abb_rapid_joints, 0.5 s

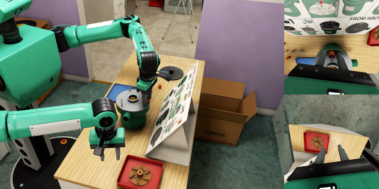R joints 112 33 -109 79 -71 86 -78, 687 -216 179, 1 0 -100, -86 -50 -1, 42. L joints 103 29 -96 83 101 -92 53, 660 138 165, -1 1 -100, -2 -100 -1, 36. Torso joints 605. Base. Camera 1014 -631 873, -34 70 -63, 90 45 1
T_ROB_R: MoveAbsJ [111.6,33.1,-109.4,79.2,-71.5,85.8,-77.7], vmax, fine, tool0;
T_ROB_R: g_MoveTo 42.4;
T_ROB_L: MoveAbsJ [102.8,28.6,-96.2,83.2,100.9,-91.9,52.7], vmax, fine, tool0;
T_ROB_L: g_MoveTo 36.4;
Set_torso [605.3];
Set_base [0.0,0.0,0.0];

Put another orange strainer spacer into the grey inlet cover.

T_ROB_R: MoveAbsJ [111.6,33.0,-109.4,79.2,-71.4,85.9,-77.7], vmax, fine, tool0;
T_ROB_L: MoveAbsJ [108.1,30.9,-95.1,83.7,104.8,-96.3,52.4], vmax, fine, tool0;
